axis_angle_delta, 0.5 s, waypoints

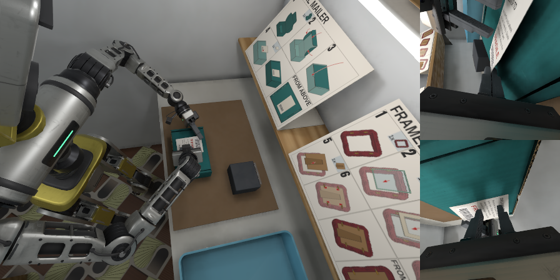R 348 215 103, -26 62 -74, -91 -42 -4, 29. L 387 295 99, 75 -57 -34, -17 33 -93, 0. Base. Camera 467 -126 865, -4 48 -88, 96 25 10

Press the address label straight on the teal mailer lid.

right position: -0.1 0.1 -1.6; rotation: 0.19 -0.77 -0.61 0.1
left position: 0.0 0.0 0.0; gripper: 1.2
base: 0.0 0.0 0.0
